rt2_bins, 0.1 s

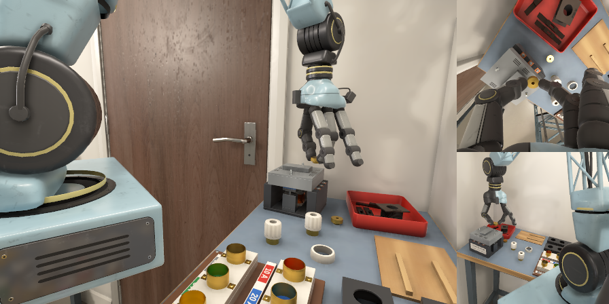R 601 4 158, -1 -3 -100, -34 -94 3, 20, tips 0 -22 175, 30 106 172, 0 21 177, -30 98 175. Camera 88 -397 264, 53 83 -17, 84 -54 0

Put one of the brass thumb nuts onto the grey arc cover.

0 134 141 129 127 128 143 246 128 128 128 128 128 128 128 128 128 128 128 128
